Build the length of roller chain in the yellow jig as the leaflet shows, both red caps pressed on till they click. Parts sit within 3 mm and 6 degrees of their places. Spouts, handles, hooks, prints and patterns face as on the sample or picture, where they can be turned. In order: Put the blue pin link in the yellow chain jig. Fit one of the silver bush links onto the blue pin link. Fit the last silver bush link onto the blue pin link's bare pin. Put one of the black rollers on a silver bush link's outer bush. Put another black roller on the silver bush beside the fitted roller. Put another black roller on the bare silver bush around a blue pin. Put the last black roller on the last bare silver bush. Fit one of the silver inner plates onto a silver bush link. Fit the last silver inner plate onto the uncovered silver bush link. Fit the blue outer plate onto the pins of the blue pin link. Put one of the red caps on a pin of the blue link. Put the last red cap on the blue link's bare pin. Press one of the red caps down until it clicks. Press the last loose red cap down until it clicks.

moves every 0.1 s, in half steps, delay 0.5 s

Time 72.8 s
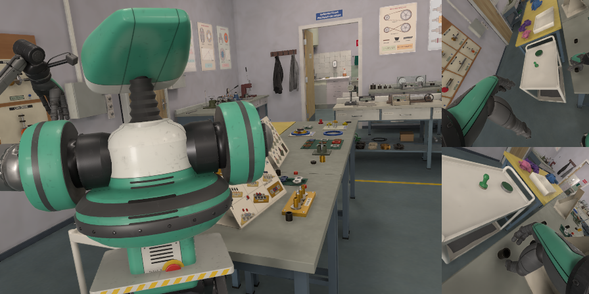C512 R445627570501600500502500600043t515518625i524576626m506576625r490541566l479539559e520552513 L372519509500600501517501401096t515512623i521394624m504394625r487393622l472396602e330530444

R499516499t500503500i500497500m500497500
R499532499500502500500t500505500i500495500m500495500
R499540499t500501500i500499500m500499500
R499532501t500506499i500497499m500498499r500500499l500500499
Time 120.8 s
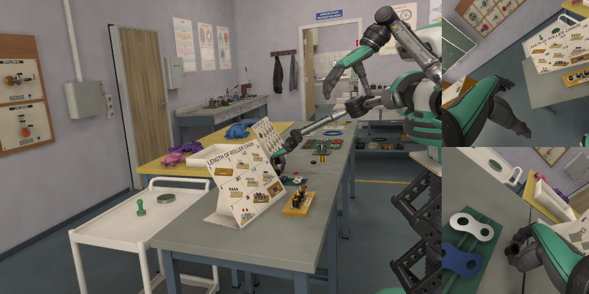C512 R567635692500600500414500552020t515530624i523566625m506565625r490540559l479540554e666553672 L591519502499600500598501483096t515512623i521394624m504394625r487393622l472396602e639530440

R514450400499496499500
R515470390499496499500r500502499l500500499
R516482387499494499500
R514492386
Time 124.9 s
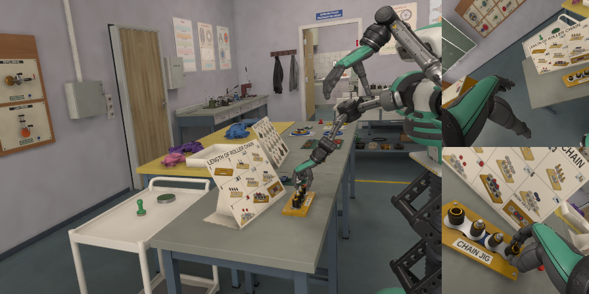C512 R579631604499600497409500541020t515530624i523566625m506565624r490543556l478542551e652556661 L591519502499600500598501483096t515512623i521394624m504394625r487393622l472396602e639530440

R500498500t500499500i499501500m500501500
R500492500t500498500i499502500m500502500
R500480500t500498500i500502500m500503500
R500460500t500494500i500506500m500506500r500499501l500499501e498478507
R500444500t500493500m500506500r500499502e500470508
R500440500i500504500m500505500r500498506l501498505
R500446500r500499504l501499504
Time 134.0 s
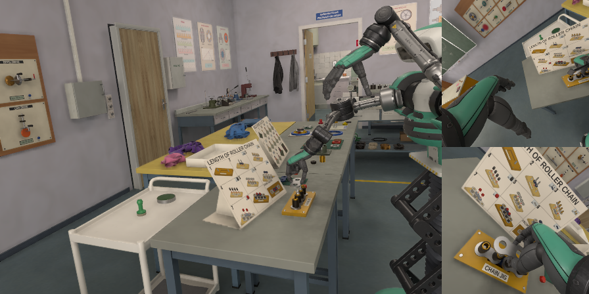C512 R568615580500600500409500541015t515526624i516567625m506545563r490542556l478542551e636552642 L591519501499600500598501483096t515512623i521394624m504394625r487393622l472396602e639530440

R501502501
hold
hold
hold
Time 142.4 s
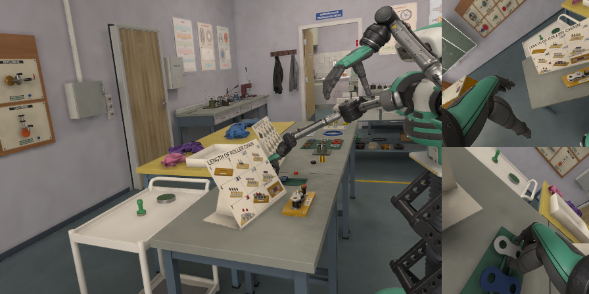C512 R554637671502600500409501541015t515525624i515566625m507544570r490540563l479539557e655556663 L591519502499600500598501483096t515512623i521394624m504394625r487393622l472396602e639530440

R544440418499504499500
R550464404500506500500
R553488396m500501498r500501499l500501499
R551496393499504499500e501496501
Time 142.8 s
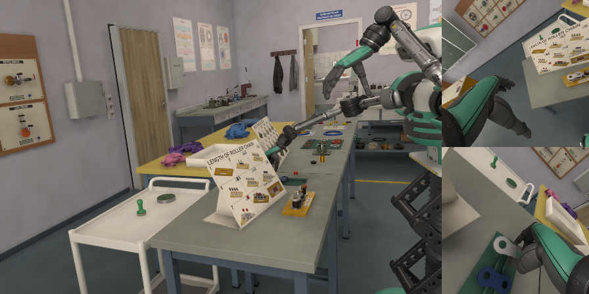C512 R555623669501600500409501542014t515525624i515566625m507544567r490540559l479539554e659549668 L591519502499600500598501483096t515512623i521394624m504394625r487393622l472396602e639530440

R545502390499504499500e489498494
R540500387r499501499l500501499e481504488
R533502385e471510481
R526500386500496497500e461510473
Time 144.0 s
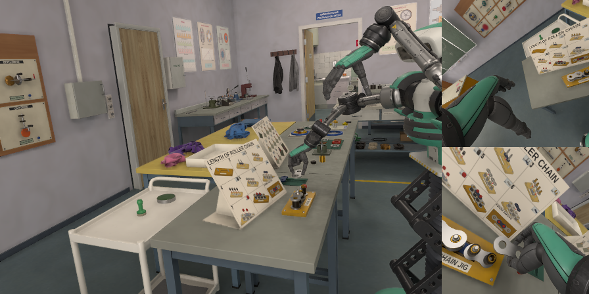C512 R576614607501600500410501543015t515525624i515566625m507545563r490542556l478542551e652548663 L591519502499600500598501483096t515512623i521394624m504394625r487393622l472396602e639530440

R500512500
R500504500
hold
hold
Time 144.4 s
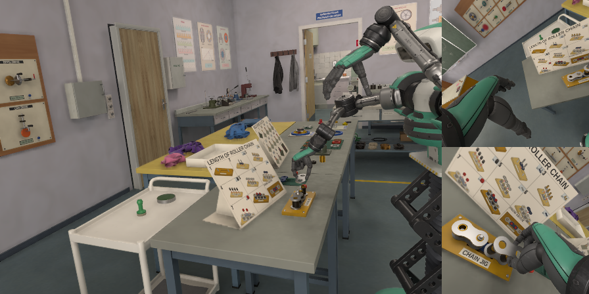C512 R577617599502600500409501541015t515525624i515566625m507545563r490542556l478542551e648550658 L591519502499600500598501483096t515512623i521394624m504394625r487393622l472396602e639530440

hold
R500502503491500505500
R498508504484500509500
R500518506486500508500
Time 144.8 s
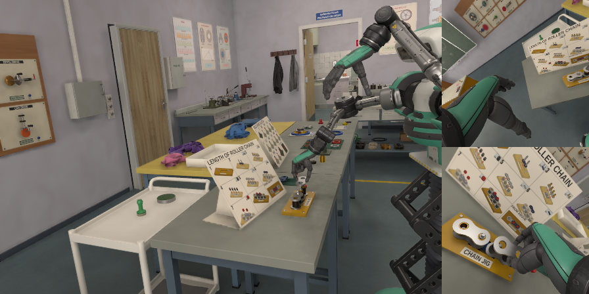C512 R577618599502600500409502541015t515525624i515566625m507545563r490542556l478542551e648551658 L591519502499600500598501483096t515512623i521394624m504394625r487393622l472396602e639530440

R500524503
R500520500
R500514497
R499508499
R500506500
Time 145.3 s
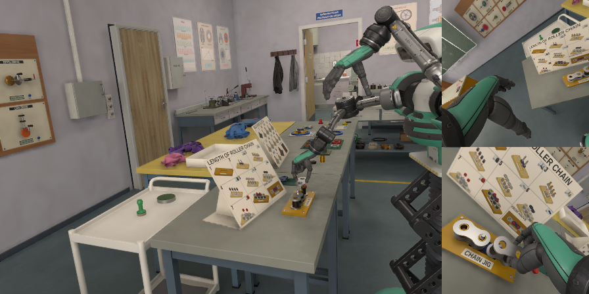C512 R577620599498600493409501541015t515525624i515566625m507545563r490542556l478542551e651553661 L591519502499600500598501483096t515512623i521394624m504394625r487393622l472396602e639530440

hold
hold
hold
hold
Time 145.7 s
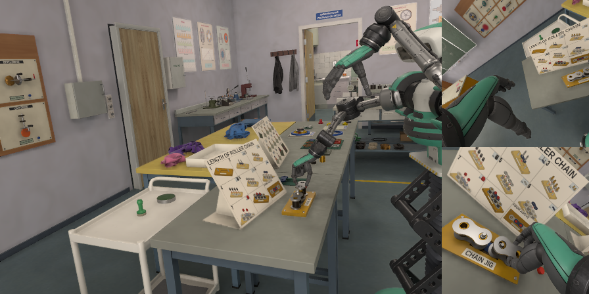C512 R577624599497600492409501541015t515525624i515566625m507545563r490542556l478542551e651554660 L591519502499600500598501483096t515512623i521394624m504394625r487393622l472396602e639530440

hold
R501502501
R501506501
R501508501
R500506500
R500508500
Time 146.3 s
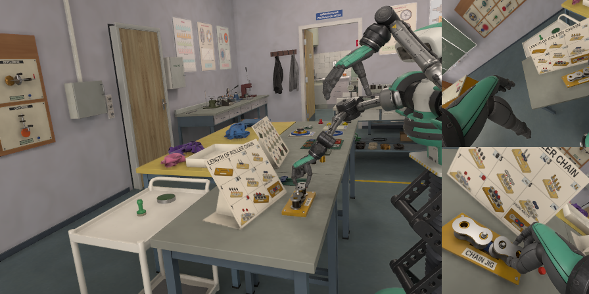C512 R577624599497600492409501541015t515525624i515566625m507545563r490542556l478542551e651555660 L591519502499600500598501483096t515512623i521394624m504394625r487393622l472396602e639530440

R500510500
hold
hold
hold
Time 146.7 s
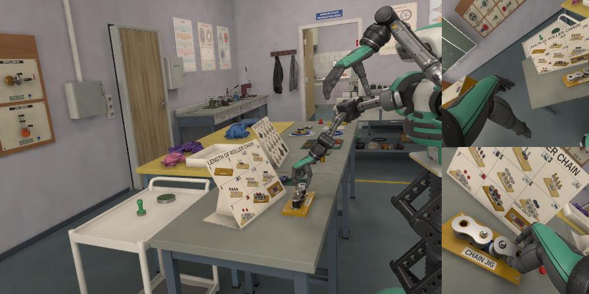C512 R577626600497600492409501541015t515525624i515566625m507545563r490542556l478542551e651555660 L591519502499600500598501483096t515512623i521394624m504394625r487393622l472396602e639530440

Rt501518495i503482495
R500498500t500506499i501494499
Rt500499500i500501500
R500498500t500499500i500501500
R500488500t500498500i500501500
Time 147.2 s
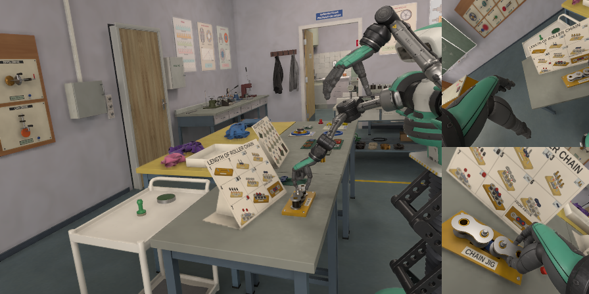C512 R577627599497600492409501541017t515524624i515568626m507545563r490542556l478542551e651556660 L591519502499600500598501483096t515512623i521394624m504394625r487393622l472396602e639530440

R500476500t500498500i500502500
R500456503t500497500i500503500e501476507
R501446513t500498500m500499503r500499502l500499502e504468513
R496448539503500500500t500499500m500499507r500499504
R493464572t500501500m500498507r501497505l501498505
R489474597503500497500m500500506r500499506l501499503
R489484609503500497500m500500505l501498504
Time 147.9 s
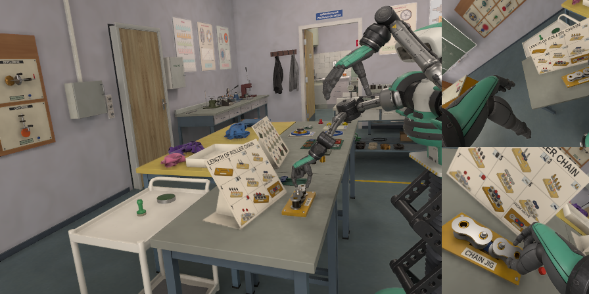C512 R577623600497600492409501541021t515522624i515570626m507545563r490542556l478542551e651554661 L591519502499600500598501483096t515512623i521394624m504394625r487393622l472396602e639530440

R487492613504500499500m500500502r500501503e547482533
R486496611504500499500m499501502r500500502l501499503e543482529
R486500611r500500502e537486523
R487506613503500497500
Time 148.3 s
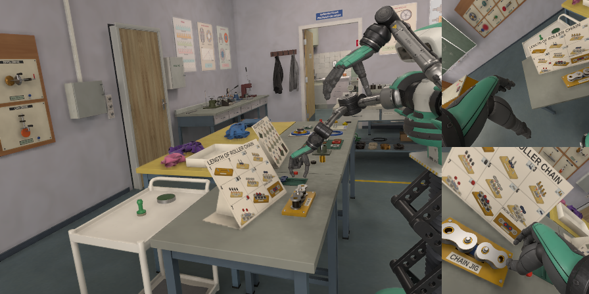C512 R575614612498600494409501541021t515522624i515572626m507543571r490540562l478540555e657549667 L591519501499600500598501483096t515512623i521394624m504394625r487393622l472396602e639530440

R487512613504500499500m500500501
R489524609504500499500
R489540597
R490554583504500499500
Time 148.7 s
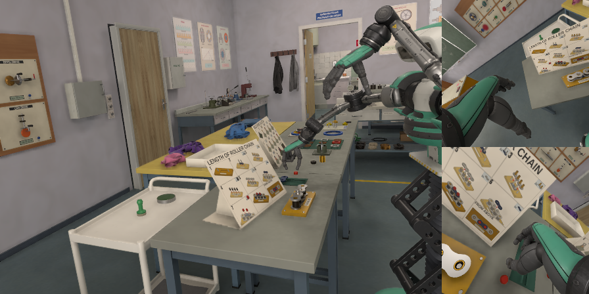C512 R572614635499600496409501541021t515522624i515572626m506543574r490540565l479539559e666545673 L591519502499600500598501483096t515512623i521394624m504394625r487393622l472396602e639530440

R492562553
R496562528e486516491
R498548510
R500528503
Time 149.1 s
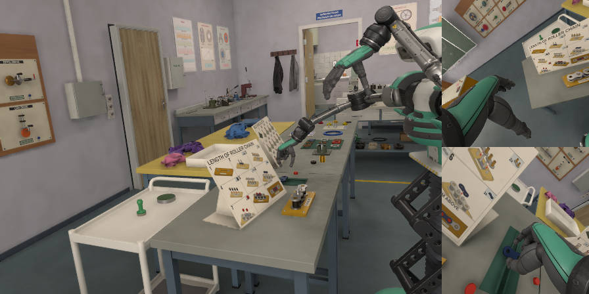C512 R570618657500600498409501541021t515522624i515572626m506543574r490540566l479539559e670546675 L591519502499600500598501483096t515512623i521394624m504394625r487393622l472396602e639530440

R501512499
hold
R499500499
hold
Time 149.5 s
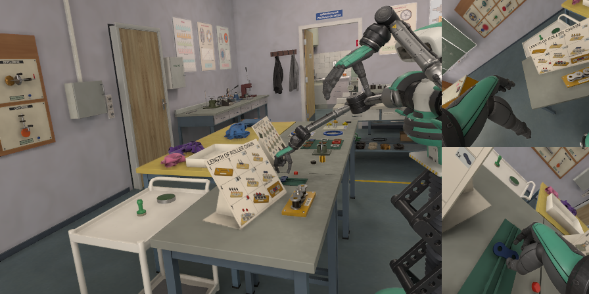C512 R568630665501600500409501541021t515522624i515572626m506543574r490540566l479539559e668549674 L591519502499600500598501483096t515512623i521394624m504394625r487393622l472396602e639530440

hold
hold
R500510500
R500522500
R500528500
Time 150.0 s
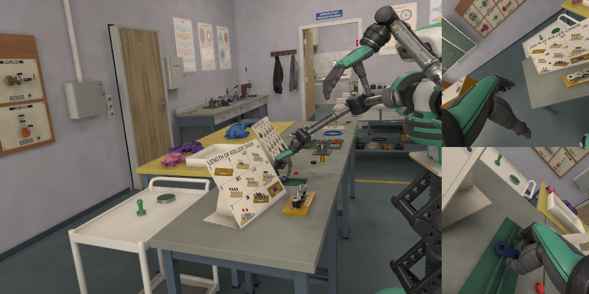C512 R568632665501600500409501541021t515522624i515572626m506543574r490540566l479539559e668550673 L591519502499600500598501483096t515512623i521394624m504394625r487393622l472396602e639530440

R500524500
hold
R500504500
R500500500
hold
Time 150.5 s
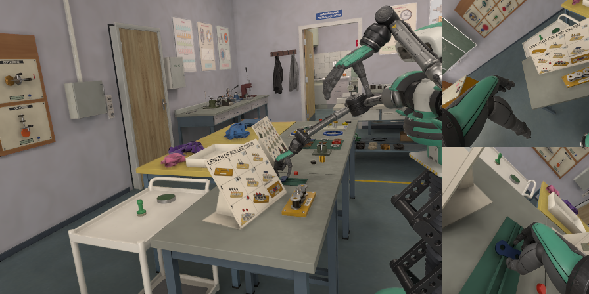C512 R568635665501600500409501541021t515522624i515572626m506543574r490540566l479539559e667552673 L591519502499600500598501483096t515512623i521394624m504394625r487393622l472396602e639530440

hold
Rt500505500i500493500
hold
Rt500505500i500492499
Rt500505500i501492499
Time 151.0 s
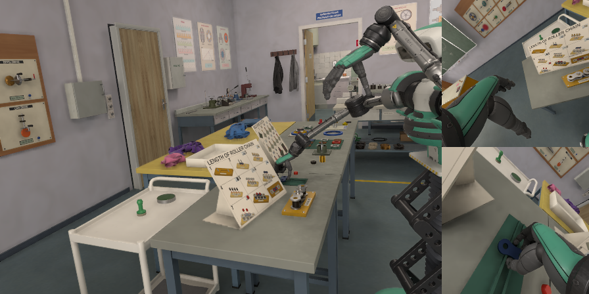C512 R568637665501600500409501541021t515522624i515572626m506543574r490540566l479539559e666553672 L591519502499600500598501483096t515512623i521394624m504394625r487393622l472396602e639530440

Rt501503499i501494499
Rt501509497i502489497m500500498r500500498l500501499
Rt501516495i502484495m500500497r500500497l500500497
Rt501518495i502483494m500500497
R500492500m500500497r500500497l501500497
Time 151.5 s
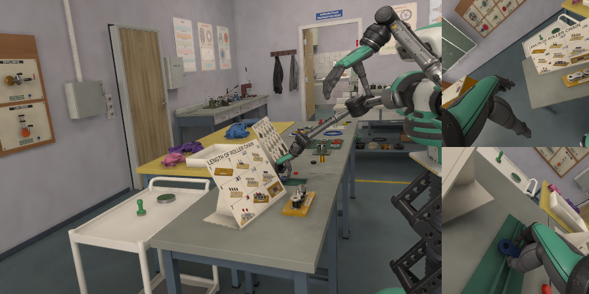C512 R568637665501600500409501541014t515526625i515566626m506543574r490540566l479539559e666553672 L591519502499600500598501483096t515512623i521394624m504394625r487393622l472396602e639530440

R500480500t502518495m500500497r500500497
R500456497m500500497l501501498
R503432492m500500497r500500497l500501498
R502416473
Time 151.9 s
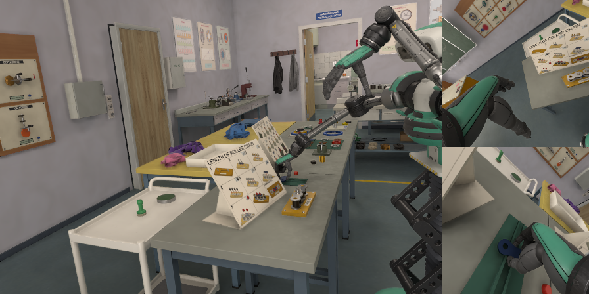C512 R568637665501600500409501541012t515527624i515564625m506543572r490540564l479539557e666553672 L591519502499600500598501483096t515512623i521394624m504394625r487393622l472396602e639530440

R502418443m500500497r500501497l500500498e504468507
R502432414
R502452397501498499500m500500497l500501499
R503472388
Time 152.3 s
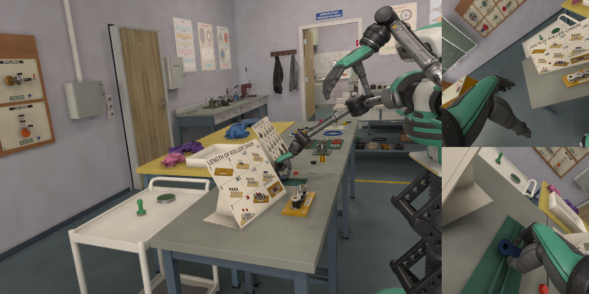C512 R568632664501600500409501541012t515527624i515563625m506544569r490540561l479540554e668550674 L591519502499600500598501483096t515512623i521394624m504394625r487393622l472396602e639530440

R503484385m500501498r500501499l500501499
R504492384e452502471
R503496385e446500465
R503498385r499501499l500501500
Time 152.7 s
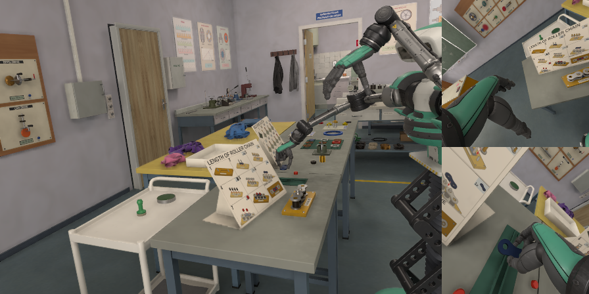C512 R569617652500600500409500541012t515527624i515563625m506544565r490541557l479540552e667546674 L591519502499600500598501483096t515512623i521394624m504394625r487393622l472396602e639530440

R502500384
R504500384
R504500387
R503502394e448508441
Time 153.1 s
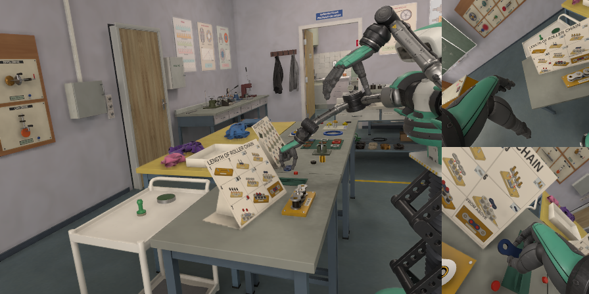C512 R570614629501600501409500541012t515527624i515563625m506545563r490542557l478541551e658546668 L591519502499600500598501483096t515512623i521394624m504394625r487393622l472396602e639530440

R502504408e454508442
R501508431e466506455
R503516453
R499520476
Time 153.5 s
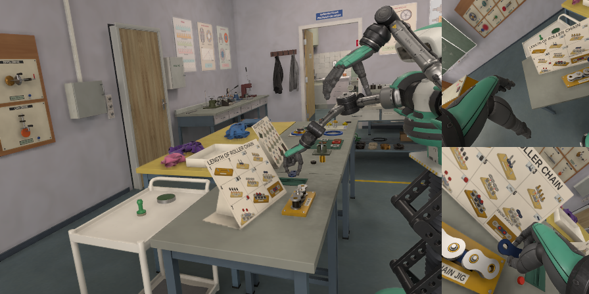C512 R571614606501600501409500540012t515527624i515564625m506545563r490543556l478542551e647549658 L591519502499600500598501483096t515512623i521394624m504394625r487393622l472396602e639530440

R500520492
R501516499
R501508501
hold
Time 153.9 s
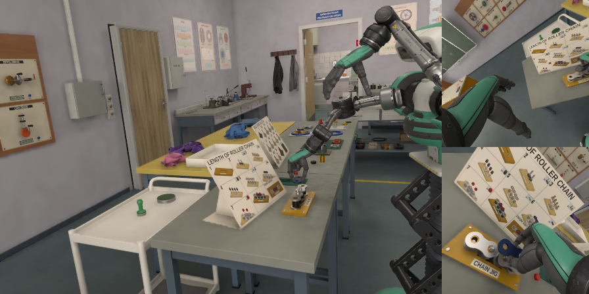C512 R571616588501600501409501540012t515527624i515563625m506545563r490543556l478542551e640551649 L591519501499600500598501483096t515512623i521394624m504394625r487393622l472396602e639530440

hold
hold
hold
R497502500500502500500
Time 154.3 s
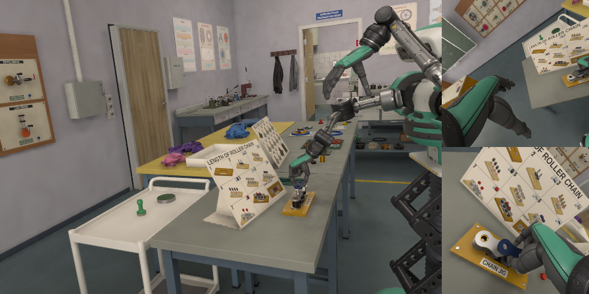C512 R571619586501600501409501540012t515527624i515563625m506545563r490543556l478542551e640553647 L591519502499600500598501483096t515512623i521394624m504394625r487393622l472396602e639530440

R497508500501504501500
R497516500
R500522500
R500520500
R500512500
R500508500
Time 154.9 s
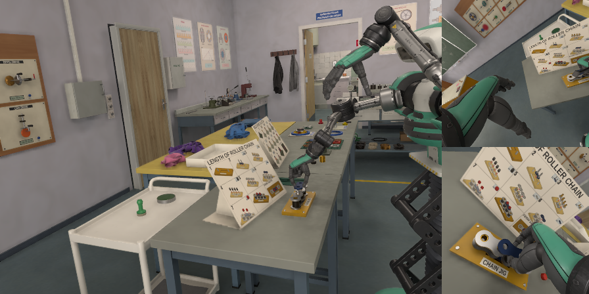C512 R571620587501600501409500541012t515527624i515564625m506545563r490543556l478542551e639553647 L591519502499600500598501483096t515512623i521394624m504394625r487393622l472396602e639530440

R500510500
hold
hold
hold
